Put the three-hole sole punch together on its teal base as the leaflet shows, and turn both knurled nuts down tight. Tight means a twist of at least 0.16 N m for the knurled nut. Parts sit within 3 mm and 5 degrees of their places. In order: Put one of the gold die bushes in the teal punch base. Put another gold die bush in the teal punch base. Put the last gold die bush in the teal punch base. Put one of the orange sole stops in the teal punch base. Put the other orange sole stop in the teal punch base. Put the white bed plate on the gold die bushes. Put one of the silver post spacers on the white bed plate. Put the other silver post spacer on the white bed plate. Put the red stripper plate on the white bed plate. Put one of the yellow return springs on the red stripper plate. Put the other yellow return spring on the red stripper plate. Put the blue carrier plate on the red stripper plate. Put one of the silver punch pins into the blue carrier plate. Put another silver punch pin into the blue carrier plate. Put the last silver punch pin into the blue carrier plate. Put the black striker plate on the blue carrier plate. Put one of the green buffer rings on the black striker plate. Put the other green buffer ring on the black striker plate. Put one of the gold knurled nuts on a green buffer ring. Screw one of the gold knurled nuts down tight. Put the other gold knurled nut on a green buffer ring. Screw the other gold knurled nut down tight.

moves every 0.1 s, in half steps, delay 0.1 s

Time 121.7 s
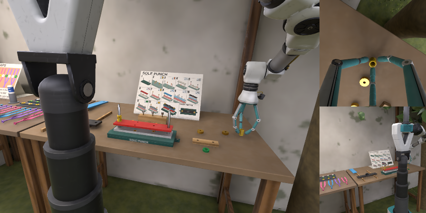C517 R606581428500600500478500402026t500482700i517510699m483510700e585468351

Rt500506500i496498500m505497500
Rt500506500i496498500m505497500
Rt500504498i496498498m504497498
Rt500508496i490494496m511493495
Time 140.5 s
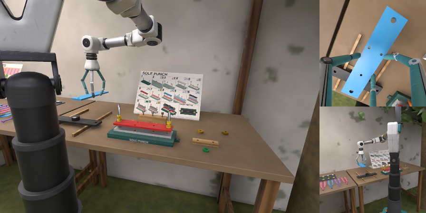C517 R405554483498600498597501475070t500456699i532521699m465522699e492468468

R549438358501500498500
R546446373
R537458395499500497500e535480487
R527468422499500497500e523484491
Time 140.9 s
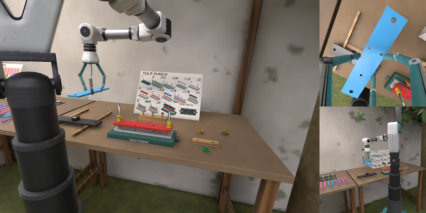C517 R414544460499600500597501476070t500456699i532521699m465522699e503464464

R515480455e513488494
hold
hold
hold
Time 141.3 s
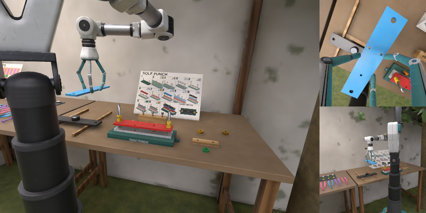C517 R418540450500600500597500476070t500456699i532521699m465522699e505462464

R498496496
R498496496
B499499495
B496498483
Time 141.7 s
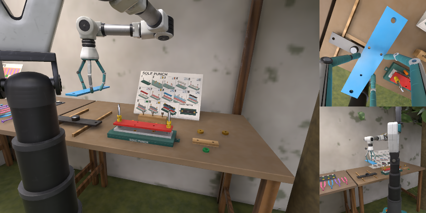C517 R418540450500600500597500475070t500456699i532521699m465522699e505462464

B492496469
B488495455
B485493443
B482492434
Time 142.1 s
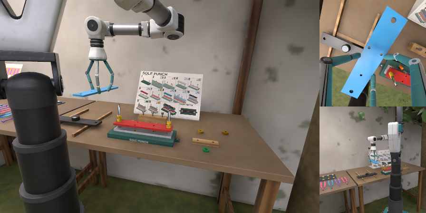C517 R434540446500600500593500463070t500456699i532521699m465522699e523462448

B480491428
B479492425
B480492425
B481492428
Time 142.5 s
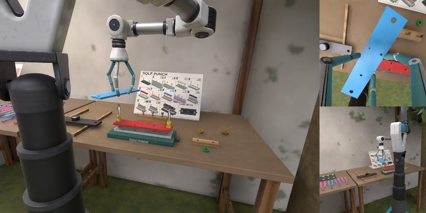C517 R459540437500600500584500446070t500456699i532521699m465522699e543462426

B482493433
B484494442
B487494453
B491495466
